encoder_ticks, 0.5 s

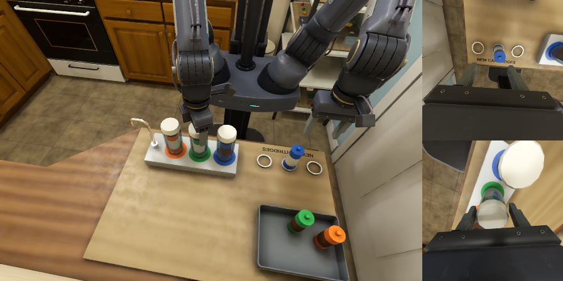R joints -44 32 -33 103 -4 54 75, 435 -112 158, 0 0 -100, 85 52 0, 67. L joints -19 15 -14 104 -18 65 14, 419 222 216, 0 0 -100, 2 -100 0, 64. Torso joints 523. Base. Camera 814 -12 660, -58 -9 -81, -17 98 1
1553,2414,1677,3225,2006,2658,2903,67,1836,2215,1892,3227,1842,2788,2212,64,523,0,0,2048

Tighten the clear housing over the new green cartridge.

1685,2382,1854,3226,1894,2669,2295,67,1836,2215,1892,3227,1842,2788,2212,64,523,0,0,2048
